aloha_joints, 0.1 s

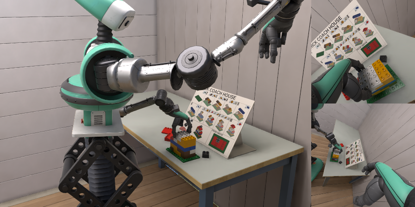R joints 99 43 -47 56 101 -111 -50, 523 -308 1287, 0 1 -100, 27 96 1, 77, tips 15 1 124, 24 93 125, 6 92 125, -10 40 66, -22 39 59. L joints -6 13 -30 129 -22 -89 47, 363 113 860, 0 0 -100, -95 -30 0, 58, tips 14 -8 124, 24 -81 126, 7 -81 125, -10 -43 56, -22 -42 51. Torso joints 316. Base. Camera -20 -1161 1426, 19 94 -30, 98 -20 -1
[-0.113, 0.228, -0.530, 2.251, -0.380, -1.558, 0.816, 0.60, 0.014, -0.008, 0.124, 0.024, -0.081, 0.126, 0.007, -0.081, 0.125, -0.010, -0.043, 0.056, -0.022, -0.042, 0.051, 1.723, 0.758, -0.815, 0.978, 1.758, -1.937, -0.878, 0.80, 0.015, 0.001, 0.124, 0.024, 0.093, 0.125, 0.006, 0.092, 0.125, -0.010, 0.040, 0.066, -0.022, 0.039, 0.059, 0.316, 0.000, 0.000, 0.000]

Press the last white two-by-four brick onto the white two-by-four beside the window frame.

[-0.124, 0.233, -0.529, 2.234, -0.378, -1.539, 0.825, 0.45, 0.018, -0.041, 0.118, 0.022, -0.065, 0.123, 0.006, -0.066, 0.122, -0.010, -0.043, 0.056, -0.022, -0.042, 0.051, 1.727, 0.754, -0.817, 0.972, 1.756, -1.938, -0.880, 0.80, 0.015, 0.001, 0.124, 0.024, 0.094, 0.125, 0.006, 0.092, 0.125, -0.010, 0.040, 0.066, -0.021, 0.040, 0.059, 0.316, 0.000, 0.000, 0.000]
